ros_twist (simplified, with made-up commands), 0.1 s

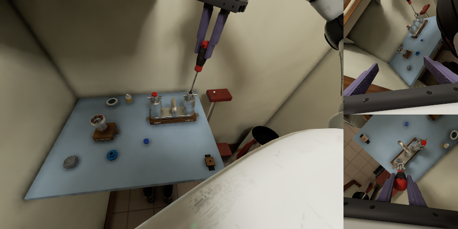R 466 -347 320, 8 10 -99, 97 22 11, 31. L 204 316 330, 70 -60 -38, -68 -42 -60, 128. Base. Head -30 48. Camera 138 -39 498, 58 -33 -74, -50 -87 0

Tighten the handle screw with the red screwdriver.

right_twist: {linear: {x: -0.003, y: -0.004, z: 0.000}, angular: {x: 0.18, y: 0.24, z: -2.07}}
right_gripper: {position: 0.027}
left_twist: {linear: {x: 0.000, y: 0.000, z: 0.000}, angular: {x: 0.00, y: 0.00, z: 0.00}}
left_gripper: {position: 0.128}
cmd_vel: {linear: {x: 0.000, y: 0.000}, angular: {z: 0.00}}
head: {pan: 0.00, tilt: 0.00}
